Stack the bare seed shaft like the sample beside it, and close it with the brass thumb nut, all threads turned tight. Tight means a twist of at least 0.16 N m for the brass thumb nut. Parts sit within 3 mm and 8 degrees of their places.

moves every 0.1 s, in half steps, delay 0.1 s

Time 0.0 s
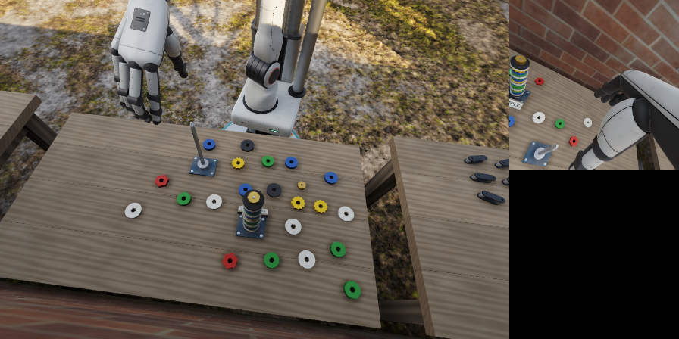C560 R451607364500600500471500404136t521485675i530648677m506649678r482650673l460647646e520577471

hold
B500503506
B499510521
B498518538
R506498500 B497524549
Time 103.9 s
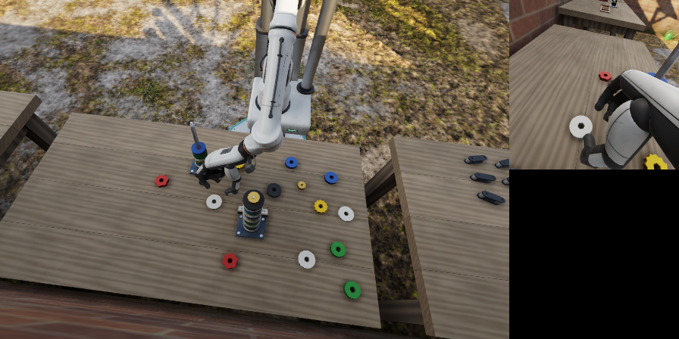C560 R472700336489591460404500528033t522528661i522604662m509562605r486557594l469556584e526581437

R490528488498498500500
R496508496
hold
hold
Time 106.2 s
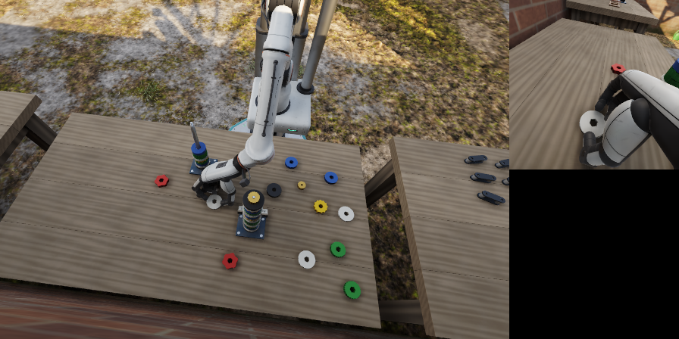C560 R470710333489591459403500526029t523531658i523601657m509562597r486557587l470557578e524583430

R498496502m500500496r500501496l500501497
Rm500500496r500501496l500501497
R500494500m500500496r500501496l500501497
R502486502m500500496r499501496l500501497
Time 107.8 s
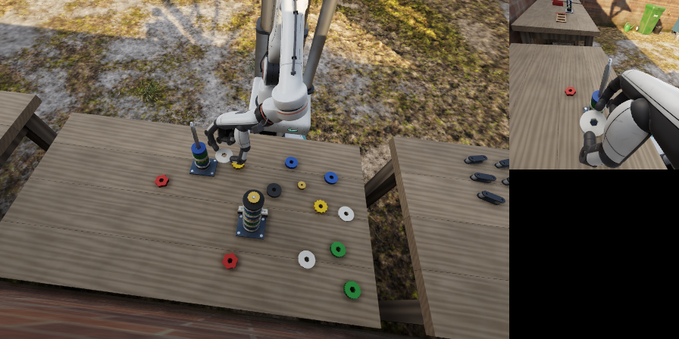C560 R480659356474590466421500561030t523532658i523601657m509564589r486561579l469560572e530576462

R466406516502528500500
R462412526500528500500
R450424536500526500500
R436438543502526502500
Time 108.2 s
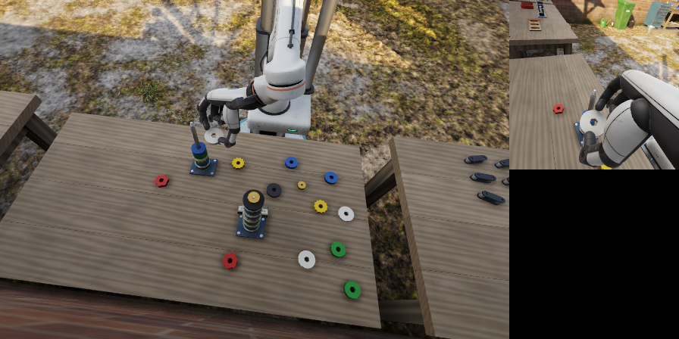C560 R470639364468591473437501577030t523532658i523601657m509564589r486561579l469560572e530576461

R430464543502526502500
R430488539500524502500
R446510528500518502500
R470524514502510502500
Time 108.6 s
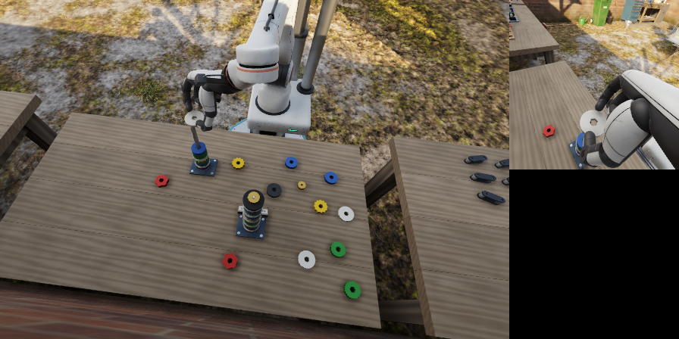C560 R457637371464591478449501586029t523532658i523601657m509564589r486561579l469560572e529576460

R486520506
hold
hold
R500498502
R500500502500502500500
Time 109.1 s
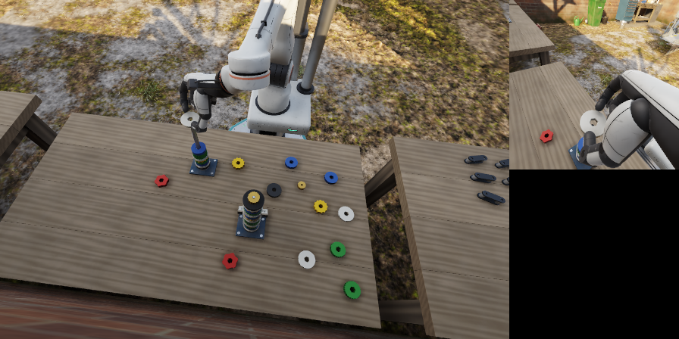C560 R456639372463591479450500586029t523532658i523601657m509564589r486561579l469560572e529577458

R498506502500506500500
R498512500500508500500
R498520500
R500524502
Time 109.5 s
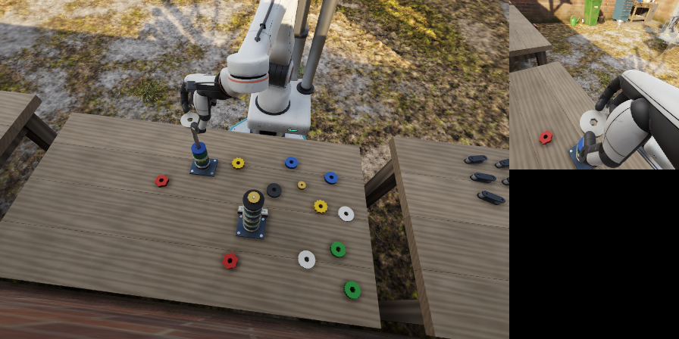C560 R456642372463591480453500588029t523532658i523601657m509564589r486561579l469560572e528577456

R500528502
R500532500
R500550502
R500568502
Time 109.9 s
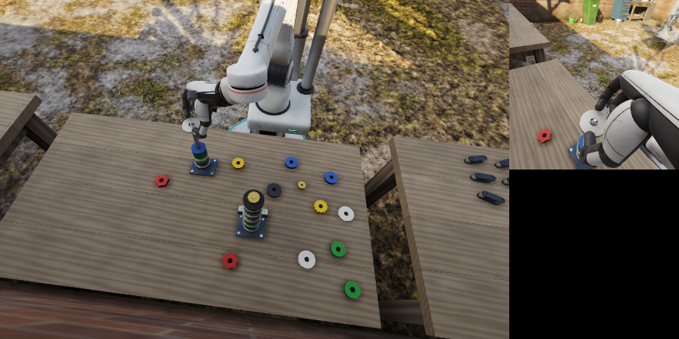C560 R456648371462591480453500588030t523531658i523601657m509564589r486561579l469560572e528577455

R498580502
R498578502
R498574502
R498574502500500500500
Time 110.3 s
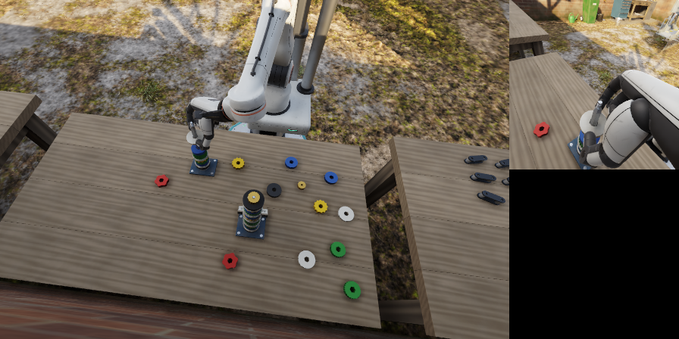C560 R456665372462590480453500588030t523531658i523601657m509564589r486561579l469560572e527577451

R498552502
R498530502
hold
R498502502
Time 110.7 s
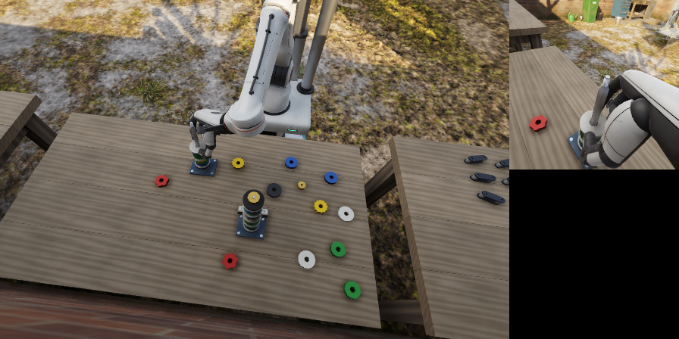C560 R456675372462590480454500589030t523531658i523601657m509564589r486561579l469560572e526578448

hold
hold
R500498502t500505498i500496499
R504498504t499500500i500499500
R524494514t500499502i500501502
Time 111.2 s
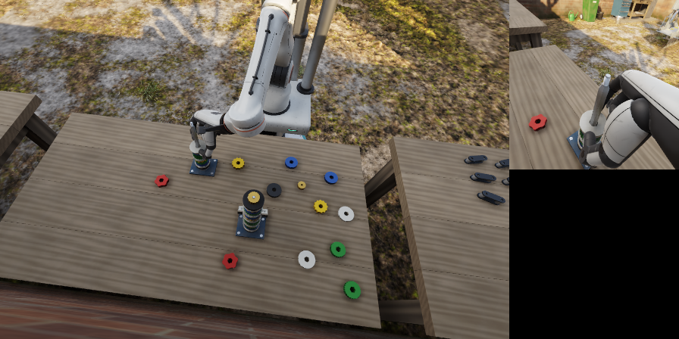C560 R456675372462590480453500588030t523531658i523600657m509564589r486561579l469560572e526578449

R548492524500498500500t497499503i499502504
R560500525500494500500t499498504i499504505m500499504r500499502l500499502
R566514521500492500500t498498502m500499508r500495505l501496504
R568534511500486500500t501499501m500499508r500499507l500498506
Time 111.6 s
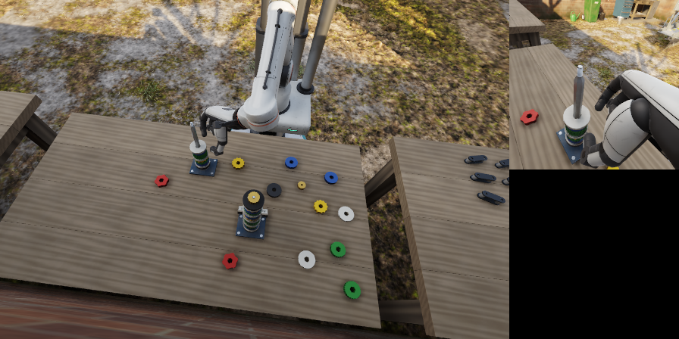C560 R471677377462590478449500586033t521529661i522604662m509563594r486558583l469557575e529577456

R568552503500480498500m500500509r500499505l501496506
R566564499500478498500m500500508r500502507l501499508
R562568497500476498500m500499507
R554572498502478496500r500500503
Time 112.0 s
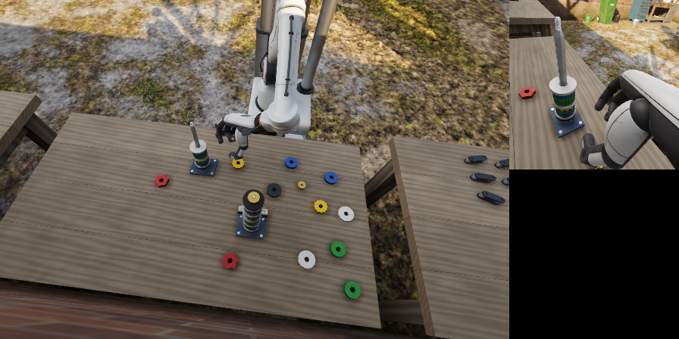C560 R485691376466590472435499576033t522529662i522604662m509562604r486559591l470555583e530577457

R546572498500480496500r500499502
R530564498500486498500m500500501l500500501
R514550500r500499502
R506528500500498496500
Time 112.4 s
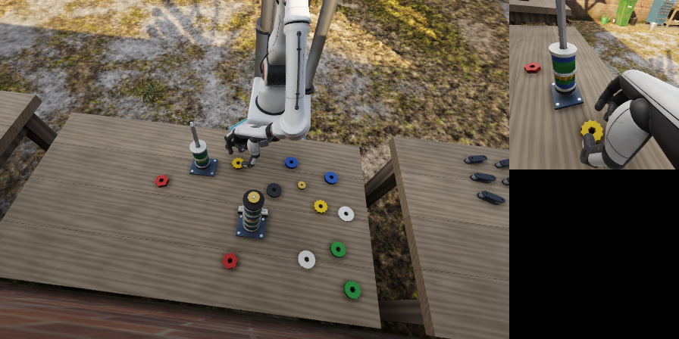C560 R491704375469590470430499571033t522529662i522604662m509562605r486558592l469555585e531577450

Rr500499502
R498498502
hold
R500502500
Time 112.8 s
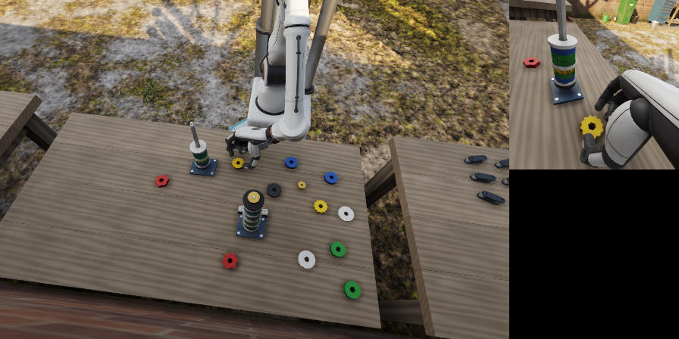C560 R491704375470590470429500571033t522529662i522604662m509562605r486557594l469555585e531577450

R500518500
R500534500
R498530500
R498516500
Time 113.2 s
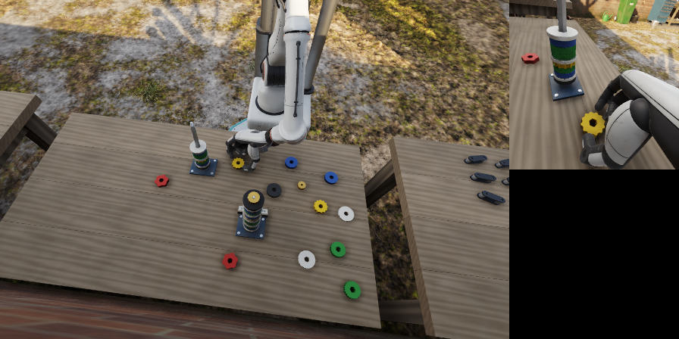C560 R491710375470590470429500571033t522529661i522604662m509562605r486557594l469555585e532578445

R500506502
hold
Rt499499500
Rt498499500
Rt499501496i500498495
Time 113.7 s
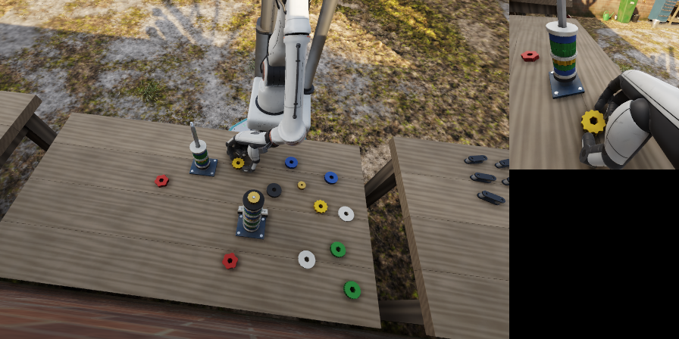C560 R491710375470590469429501571032t523529661i522604662m509562605r486557594l469555585e532578445

Rt499502500i500498500r500500499
Rt500506499i501494499m500500496r500500497l501501497
Rt501510498i501491498m500499495r500500496l501501496
Rr500500496
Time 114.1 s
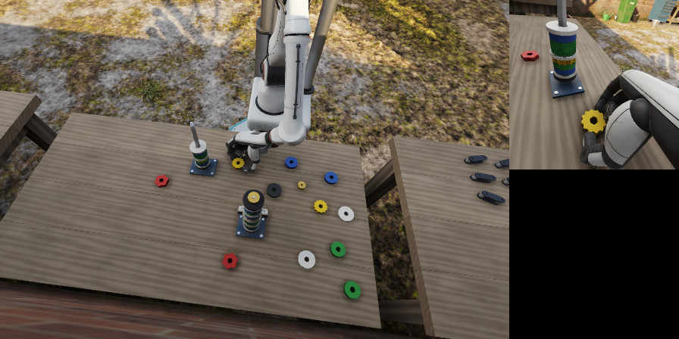C560 R491710375470590470429500571027t523532659i523600661m509562602r486557591l470556582e532578445

Rm500500495r500500496l501501496
Rm500500495r500500496
Rt500508498r500500496l501501497
R500496500t500508497i501493497m500500496r499501496l500501497
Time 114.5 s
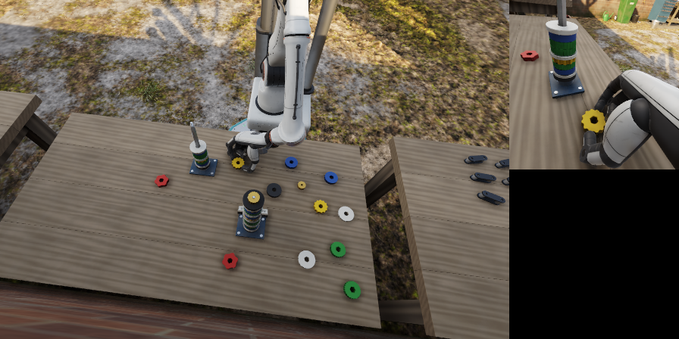C560 R491710375470590470429500571027t523533658i523600659m509561596r486557587l470557578e532578445

R500492500t501508497m500500496r499501496l500501497
R498484500
R494462500m500501496r500501496l500501497
R490436500500498500500
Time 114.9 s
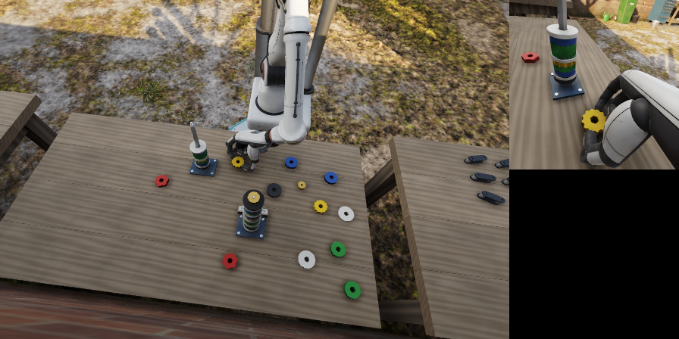C560 R491706375470590470429500571026t523533657i523600659m509562592r486558583l469558575e531578448

R484412498
R476402496500498500500m500502498r500502499l500501499
R470398496500496502500
R468398494
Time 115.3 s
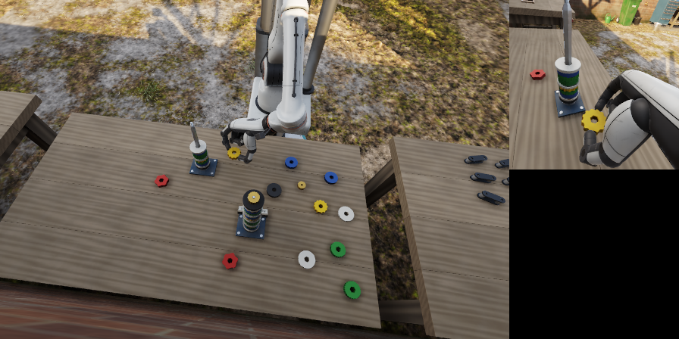C560 R486686374471591469427501568028t523533657i523600659m509564589r486560580l469560573e530576464

R466398494500498502500r499502499
R466398492
R466398492
R466402492500498502500
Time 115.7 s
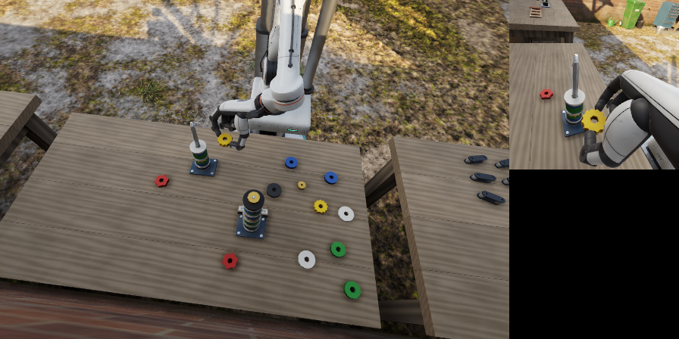C560 R479663373472591469426501568028t523533657i523600659m509564589r485561579l469560572e531577473

R464398494500494502500
R462400498500492502500
R456408498500490502500
R448424498500490502500
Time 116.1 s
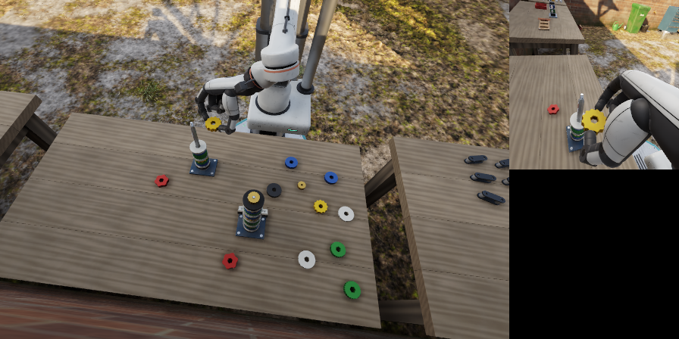C560 R469640372474591467421500562028t523533657i523600659m509564589r485561579l469560572e532578478

R436450497500492502500
R432480497498494502500
R448510496
R470526498
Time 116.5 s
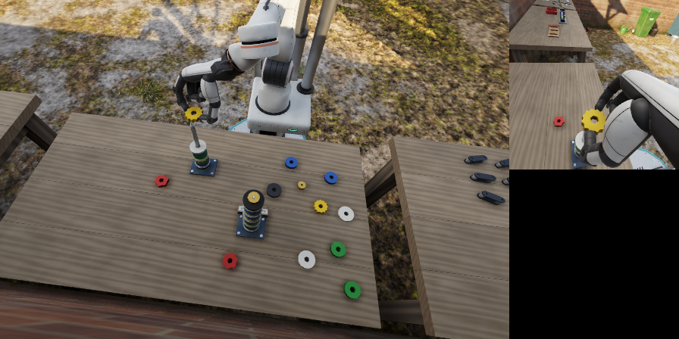C560 R457637371476591466419501559028t523533657i523600659m509564589r485561579l469560572e534577477

R486522498
hold
hold
hold
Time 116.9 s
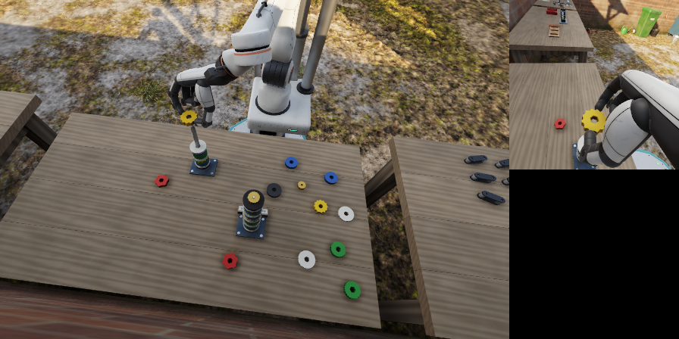C560 R456639371475590465419500559028t523533657i523600659m509564589r485561579l469560572e534577476

R500510502
R502522500
R502528500
R500528500
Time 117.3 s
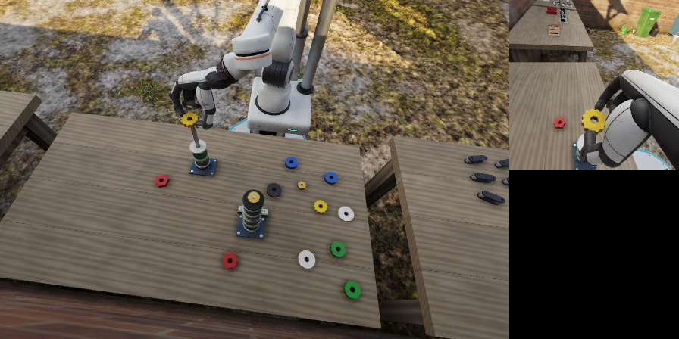C560 R456643371475590465419500559028t523533657i523600659m509564589r485561579l469560572e534577476

R500528502
R500532502
R500546500
R500564500
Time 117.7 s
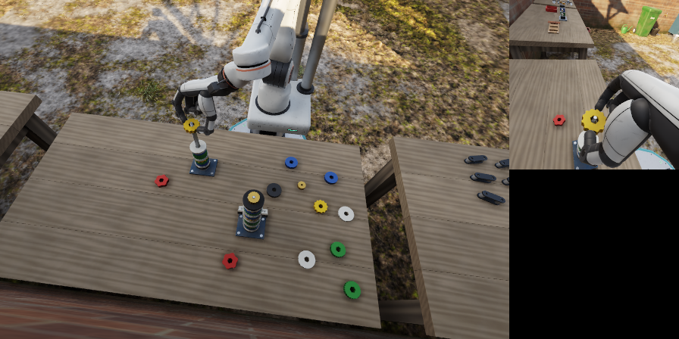C560 R456653371475590465419500559028t523533657i523600659m509564589r485561579l469560572e534577475

R500570500
R500570500
R500570502
R500566502
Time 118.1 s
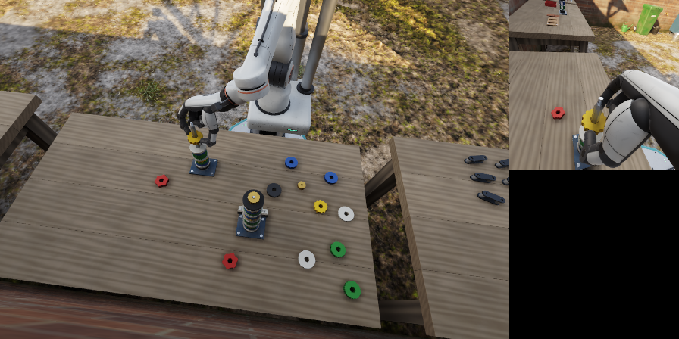C560 R456667371475590465419500559028t523533657i523600659m509564589r485561579l469560572e532577470

R500546500
R500524500
R500510502
hold
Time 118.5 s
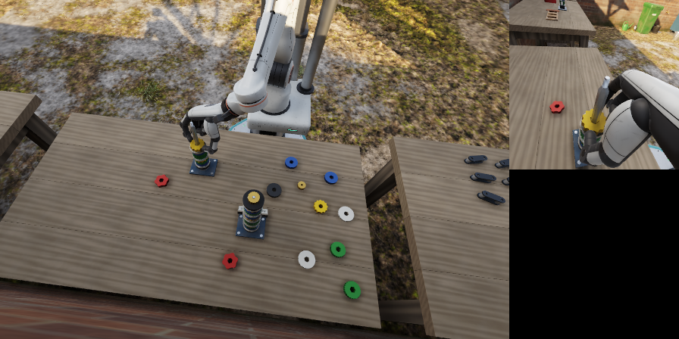C560 R456674371475590465419500559028t523533657i523600658m509564589r485561579l469560572e531576468

hold
Rt500506499i501494499
R504498506t500502500i500498500
R518494528t500499501i500500501
R536490548t498499502i499501503
R550494548500498500500t498498504i499502504
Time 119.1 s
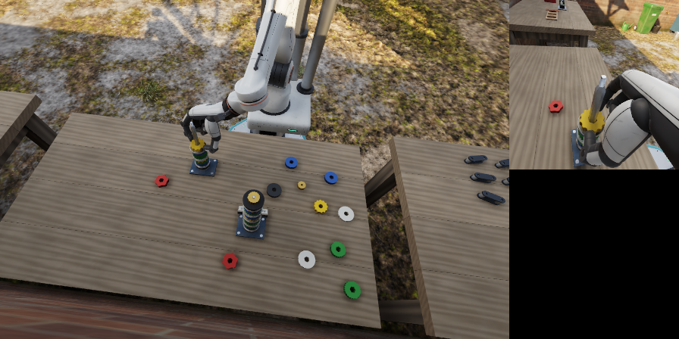C560 R459673375475590465419500559028t523533658i523600659m509564589r485561579l469560572e533577475

R560506535500496500500t498498503i499503503m500498507r500497504l501497504
R576518521502492500500t499498502m500497510r501496506l500498504
R590524507502490498500t499498501i500502500m500498512r500497510l500498506
R596524499502488498500m500500509r500499507
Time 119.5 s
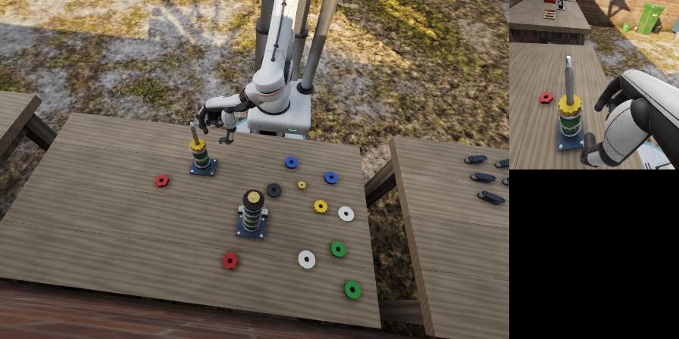C560 R474675382475590464417499556031t521530661i522603663m509561597r486558584l469558576e532579485

R600524495502486498500t501499500m500501506r500499505l502497505
R600524493500486496500m500500504r500500503l502498504
R600526495500488496500m500500502r500500503l501498504
R600526495502488496500r500500503
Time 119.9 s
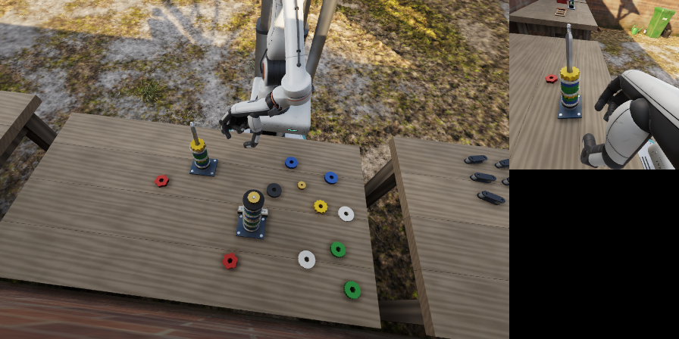C560 R496680380478590462412499548033t522529661i522604663m509562605r486557591l470555582e526579483

R600530495502488496500r500500502l500500502
R600532493500486496500
R596534495500482496500
R596536495502478494500
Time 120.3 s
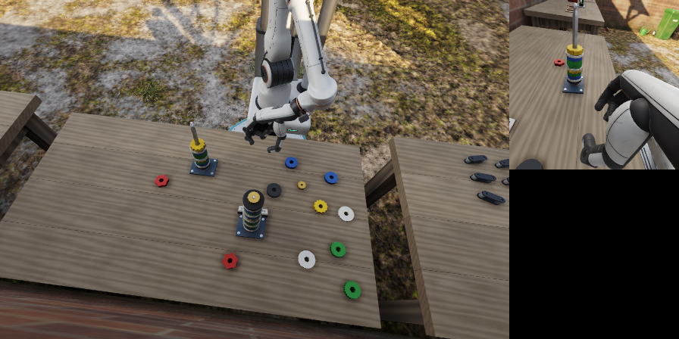C560 R518687379481590460408498540033t522529661i522604663m509562605r486557594l470555584e525577473

R594538495502476494500
R592544495502474496500
R582548495502474496500
R562548497502478496500
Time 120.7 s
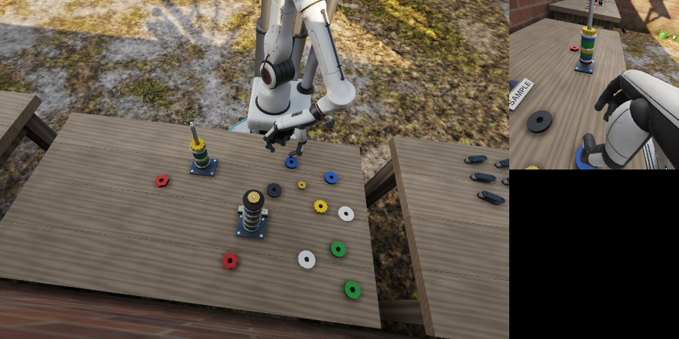C560 R539697378488590458403498524033t522529661i522604663m509562605r486557594l470555584e531576463

R536542500500486496500
R516526500
hold
R500500500
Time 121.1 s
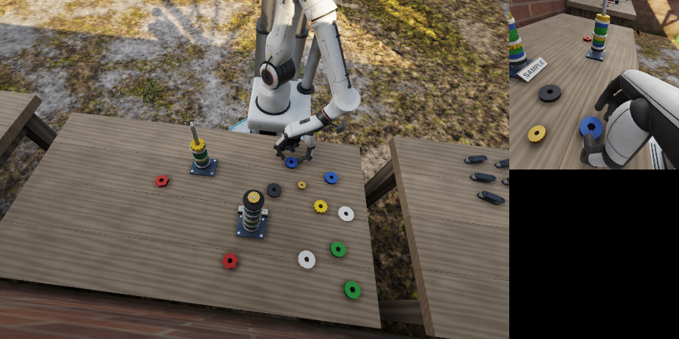C560 R546704378492590457401499516033t522529661i522604663m509562605r486557594l470555584e534577459

hold
R500502500
R498518498
R498532498
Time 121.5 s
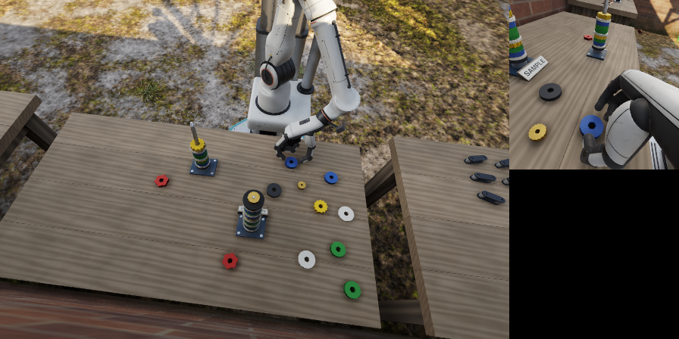C560 R546706378493590458401500516033t522529661i522604663m509562605r486557594l470555584e535577458

R498528500
R500516500
R500506500
Rt500499500
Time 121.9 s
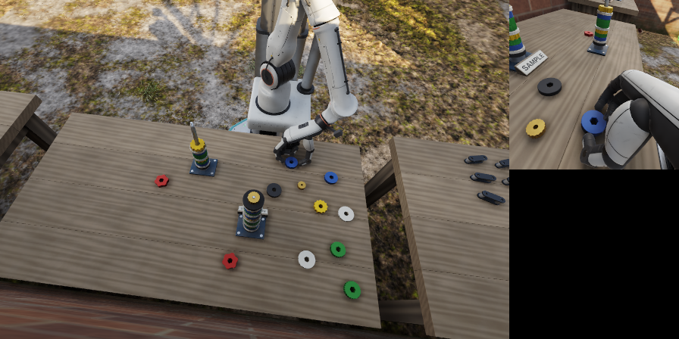C560 R547710377493590457401500516032t522530661i522604663m509562605r486557594l470555584e538577455

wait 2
Rt500502496i500499498
Rt500504499i500496499m500500499r500500499l500501499
R498502500t500508499i501492498m500499495r500500496l501501497
Rt500509499i501490498l501501496
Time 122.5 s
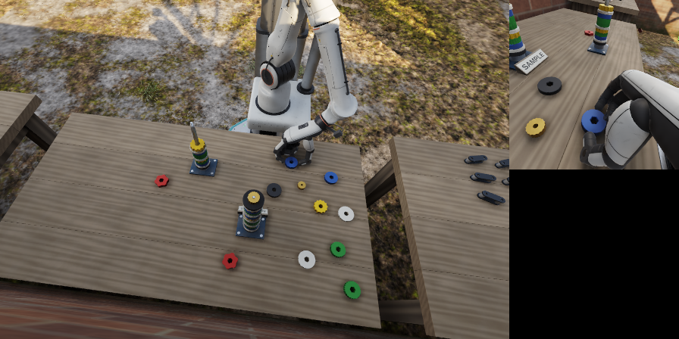C560 R546710377493590458401500516027t522533659i523601661m509561602r486557592l470556582e538577455

Rm500500495r500500496l501501496
Rm500500495r500500496l501501496
Rt501508498i501493497r500500496
Rm500500496r500501496l500501497
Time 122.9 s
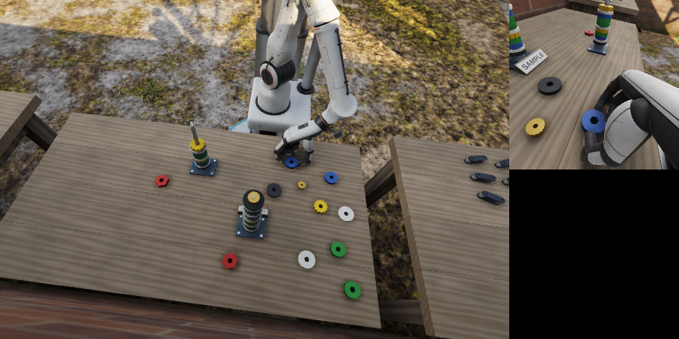C560 R546710377493590458401500516026t522533659i523600661m509561596r486557587l470557578e538577455

R500496502t501508497m500500496r500501496l500501497
R500490502
R490474500t501508497i501493497m500500496r500501496l500501497
R476450498500502500500
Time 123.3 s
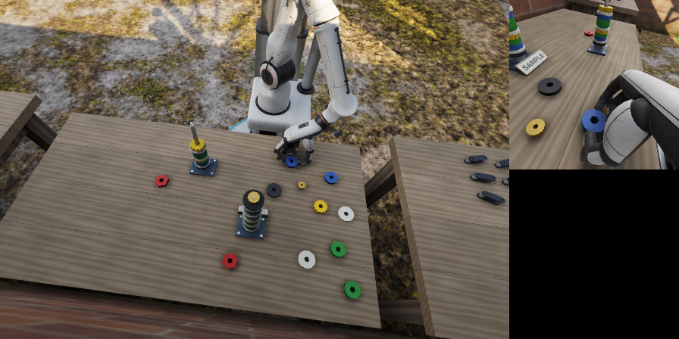C560 R546708378493590458401500516026t522533658i523601660m509561593r486558583l470558575e536577457

R458432496500506500500t501507498m500501497r499501497l500501498
R440422495500510500500
R426420493500510500500m500502499r499502498
R422422493500512502500
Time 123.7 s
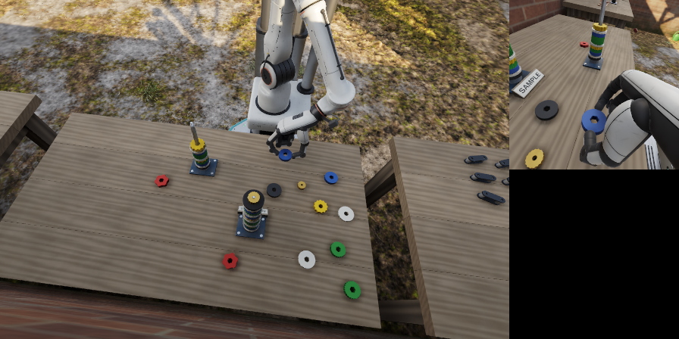C560 R534691376492591459402501521027t523533658i523601660m509562590r486559580l469559573e525577472

R418422493498514504500
R420426493498514504500
R416426493498514502500
R414426491498516502500
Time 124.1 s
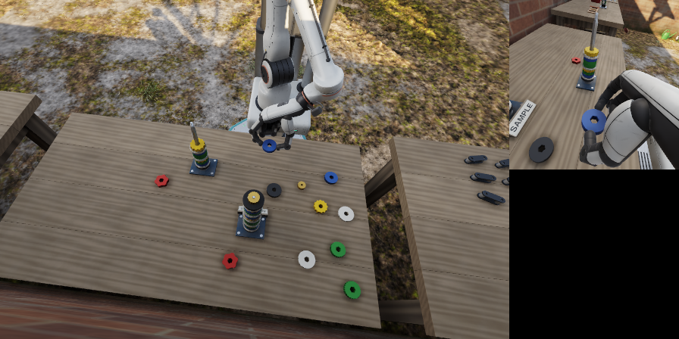C560 R516675375489591460404502529027t523533658i523601660m509563590r486560580l469559573e522579485

R416428491500518504500
R416426491500518504500
R418426493498522504500
R418424493498526504500
